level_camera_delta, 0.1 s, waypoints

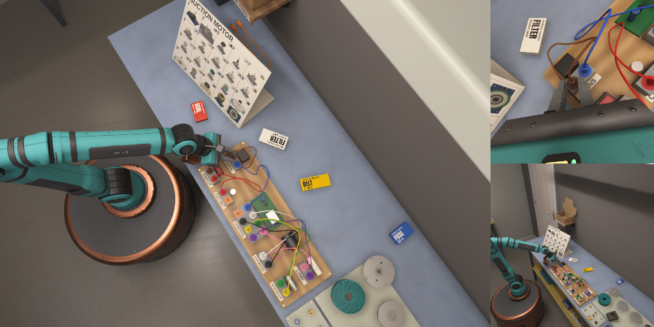R -70 1215 319, 63 77 -3, -4 -1 -100, 22. Base. Camera 1268, -1 97 23, 100 1 0

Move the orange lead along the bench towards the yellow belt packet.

R473451502500500499500 B501501500
